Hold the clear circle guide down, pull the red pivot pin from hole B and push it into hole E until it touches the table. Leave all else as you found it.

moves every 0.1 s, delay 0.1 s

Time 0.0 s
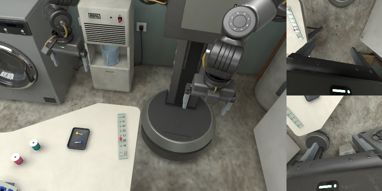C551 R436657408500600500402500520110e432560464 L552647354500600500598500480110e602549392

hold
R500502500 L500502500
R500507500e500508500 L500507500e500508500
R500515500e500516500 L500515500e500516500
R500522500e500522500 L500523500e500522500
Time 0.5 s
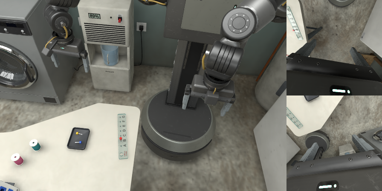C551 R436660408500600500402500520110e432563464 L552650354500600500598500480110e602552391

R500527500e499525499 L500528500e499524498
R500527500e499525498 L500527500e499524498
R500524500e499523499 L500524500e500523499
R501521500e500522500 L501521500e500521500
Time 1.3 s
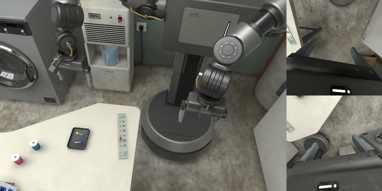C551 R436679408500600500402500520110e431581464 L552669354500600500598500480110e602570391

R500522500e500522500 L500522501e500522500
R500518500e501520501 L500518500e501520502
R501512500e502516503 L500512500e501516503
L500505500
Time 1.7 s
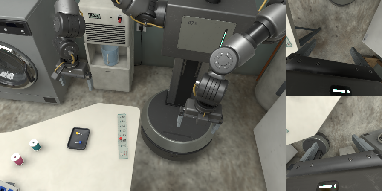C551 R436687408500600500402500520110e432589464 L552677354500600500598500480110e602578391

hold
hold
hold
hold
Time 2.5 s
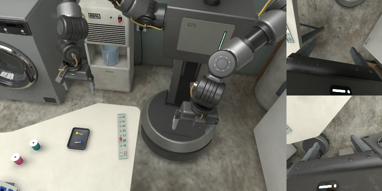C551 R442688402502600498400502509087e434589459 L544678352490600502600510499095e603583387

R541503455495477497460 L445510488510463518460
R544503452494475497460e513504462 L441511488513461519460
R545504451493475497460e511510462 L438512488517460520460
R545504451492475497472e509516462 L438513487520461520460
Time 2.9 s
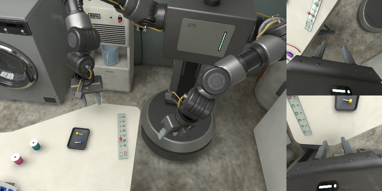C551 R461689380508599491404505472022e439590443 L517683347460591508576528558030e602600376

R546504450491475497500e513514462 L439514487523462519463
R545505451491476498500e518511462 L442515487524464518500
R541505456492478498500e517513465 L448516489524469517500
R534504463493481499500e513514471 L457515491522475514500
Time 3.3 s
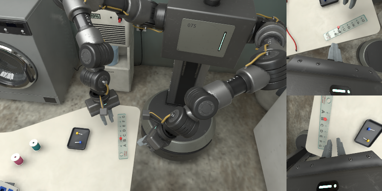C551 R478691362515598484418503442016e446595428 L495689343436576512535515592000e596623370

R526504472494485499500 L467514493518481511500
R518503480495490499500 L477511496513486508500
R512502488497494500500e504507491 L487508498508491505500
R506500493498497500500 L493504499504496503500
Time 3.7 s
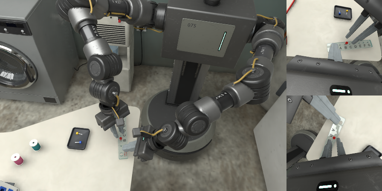C551 R484692354517597481426500433016e449599421 L488693341428568512518501598000e591635370

R503501497
hold
hold
hold
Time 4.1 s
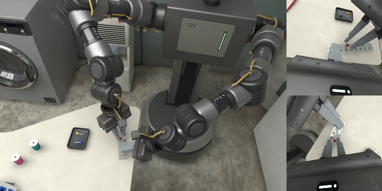C551 R485693353518597481427500432016e449600420 L487694341427567513517500599000e591637370

hold
hold
R500503501 L500505501
R500506501 L500510501
R500510501 L500513500501499501500
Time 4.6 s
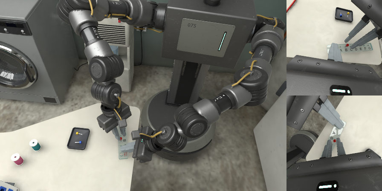C551 R485694354518597481427500432016e449600420 L487696341427567513517500598000e591638370

R500512500500499500500 L500512500
R500512500 L500510500
R500510500 L499507500
R500507500 L499505500
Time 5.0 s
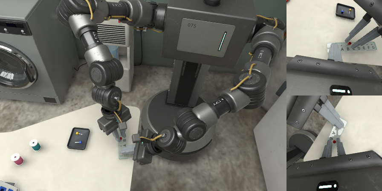C551 R485698354518597481427500431016e449603418 L487700341426566512516500599000e591641370

R500505500
R500503500 L501504501
L501504500500500499500
R500501500
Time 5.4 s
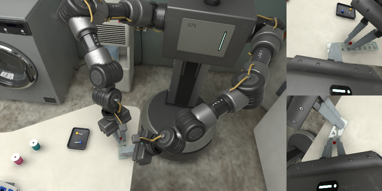C551 R485700354518597481427500431016e448604418 L486700341426566512516500599000e591641370

hold
hold
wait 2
R500500499500500500484
hold
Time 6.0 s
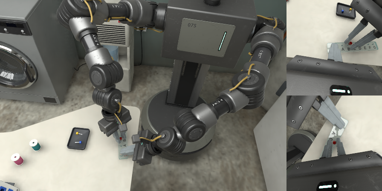C551 R485700354518597481427500431011e448604418 L486700341426566512516500599000e590641370

hold
R500500500
hold
R500499500
R500497500
R500496500
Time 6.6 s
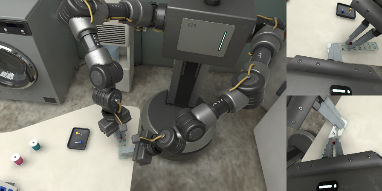C551 R485700354518597481427500431008e448603418 L486700341426566512516500599000e590641370

R500495500
R500495500
R500495501
R500495504
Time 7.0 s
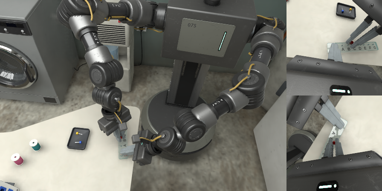C551 R485698354518597481427500431008e449602419 L486700341426566512516500599000e590641370

R499495509
R498495516
R497497522
R496499526501500500500
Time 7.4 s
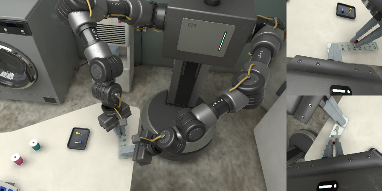C551 R484695360518596481427500431008e446600423 L486700341426566512516500599000e590641370

R496501525
R497503522
R498504517
R499504511
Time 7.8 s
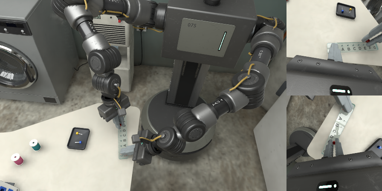C551 R483696369518597481427500431008e441600429 L486700341426566512516500599000e590641370

R500503505
R500502501
hold
hold
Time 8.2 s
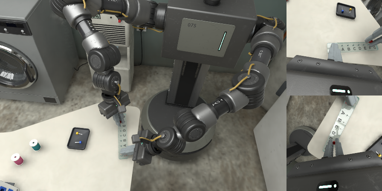C551 R483697370518597481427500431008e441600430 L486700341426566512516500599000e590641370

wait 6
R501502500
R501503500
R501504500
R500503499
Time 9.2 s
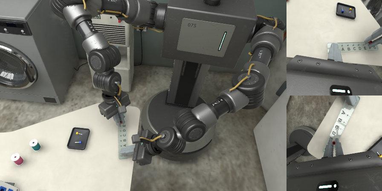C551 R484698370518597482427500431008e441601429 L486700341426566512516500599000e590641370

R500503499
R500504499
R500505499
R500505499e497506499
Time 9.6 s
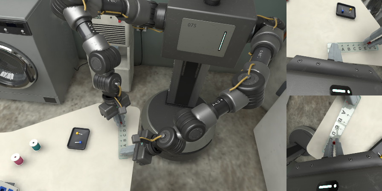C551 R484699370518597482428500431008e441601428 L486700341426566512516500599000e590641370

R500504499
R500504499
hold
L500504500
hold
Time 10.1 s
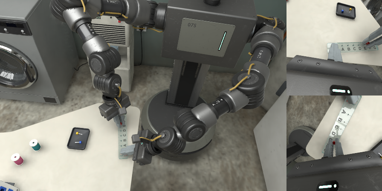C551 R484700370518597481427500431008e440603428 L486700341426566512516500599000e590641370

hold
hold
R500503499500500500510
R500503499500500500507
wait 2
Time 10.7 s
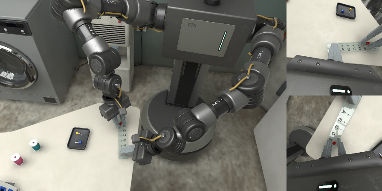C551 R484701370518597482427500431018e440603428 L486700341426566512516500599000e590641370

R499498500
R499496500
R500491500 L501501500
R500486500 L501495500
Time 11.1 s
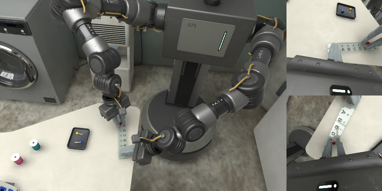C551 R483699370518597481427500431015e440602429 L486700341426566512516500599000e590641370

R501479501 L502486499
R501474502 L505475496
R502471508 L510471492
R504470514 L515474487
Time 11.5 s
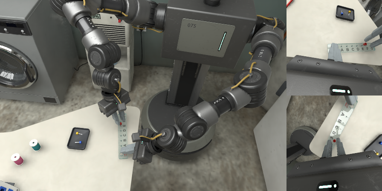C551 R483691371518597481427500431015e441596433 L488693340427567512516500599000e592636369

R505475520 L516480486
R506483523 L514487488
R505491521 L509493493
R504497516
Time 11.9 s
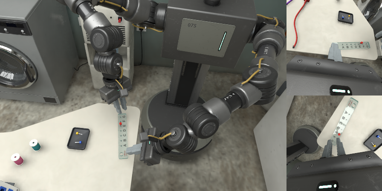C551 R486682379518597481427500431015e439592440 L493686335427567512516500599000e596632368

R502499510
R501500505 L500500499
hold
hold
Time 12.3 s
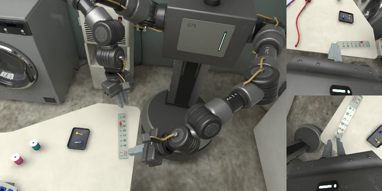C551 R486681382518597481427500431015e439591442 L494686334427567512516500599000e596632368

hold
hold
hold
hold
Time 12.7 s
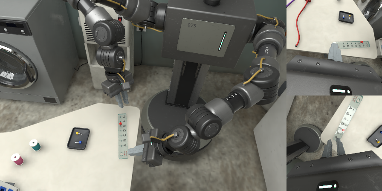C551 R486681382518597481427500431015e439591442 L494686334427567512516500599000e596632368

hold
hold
hold
hold
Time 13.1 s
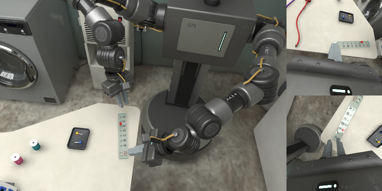C551 R486681382518597481427500431015e439591442 L494686334427567512516500599000e596632368

done
